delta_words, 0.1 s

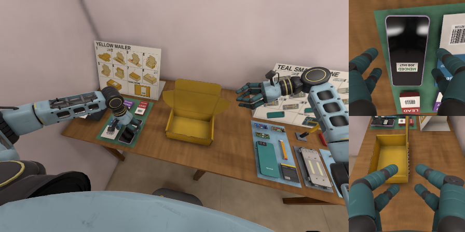R 288 409 379, -79 58 18, 22 0 97, 25, tips 18 -21 131, 19 21 131, -19 21 131, -19 -20 131. L -238 577 328, -1 100 -3, -95 0 32, 86, tips 19 51 131, 19 -51 131, -19 -51 131, -19 51 131. Base. Head 12 55. Camera 628, 0 82 57, 100 0 0

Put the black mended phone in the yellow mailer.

R right 0 tipaway 0 open 1t500500500i500500500m500500500r500500500 L right 2 down 32 away 5 tipaway 0 close 1t500500500i500500500m500500500r500500500 B500500500
